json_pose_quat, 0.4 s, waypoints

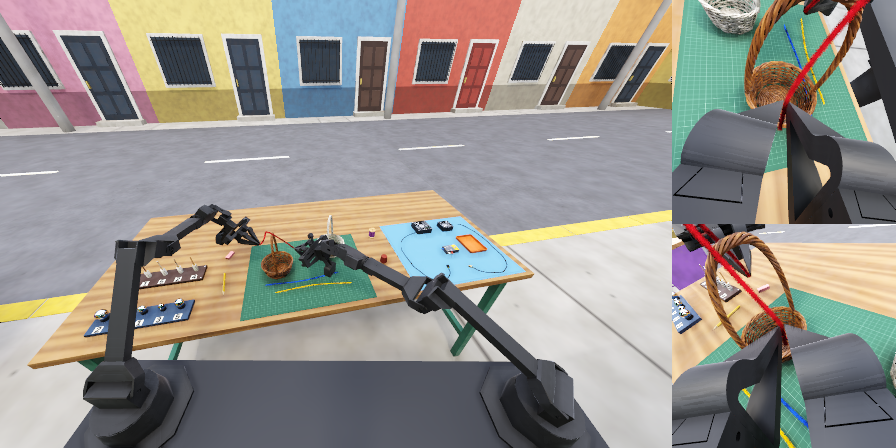R 534 152 938, 45 80 -40, 87 -49 1, 4. L 570 323 939, -15 -76 -64, -99 15 6, 5. Camera -119 0 1523, 82 0 -58, 0 -100 0
{"right": {"position": [0.534, 0.152, 0.938], "rotation": [0.274, -0.718, -0.427, -0.476], "gripper": 0.004}, "left": {"position": [0.570, 0.323, 0.939], "rotation": [0.339, 0.599, -0.678, 0.257], "gripper": 0.005}}

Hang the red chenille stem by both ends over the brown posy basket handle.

{"right": {"position": [0.532, 0.156, 0.938], "rotation": [0.281, -0.734, -0.405, -0.468], "gripper": 0.000}, "left": {"position": [0.571, 0.329, 0.941], "rotation": [0.352, 0.602, -0.681, 0.225], "gripper": 0.000}}
